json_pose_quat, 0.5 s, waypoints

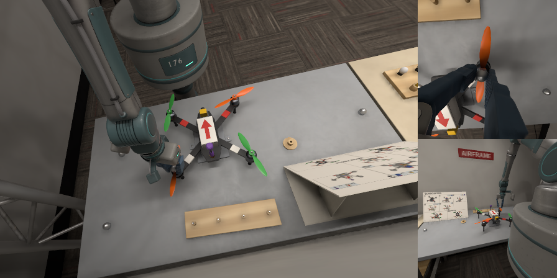R 527 -201 116, 0 0 -100, -63 -78 0, 23. Base. Camera 790 -118 684, -45 10 -89, 45 89 -12
{"arm": {"position": [0.527, -0.201, 0.116], "rotation": [0.001, -0.942, 0.335, -0.002], "gripper": 0.023}, "base": [0.000, 0.000, 0.000]}

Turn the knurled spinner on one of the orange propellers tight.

{"arm": {"position": [0.525, -0.196, 0.116], "rotation": [-0.001, -0.838, 0.545, -0.006], "gripper": 0.000}}
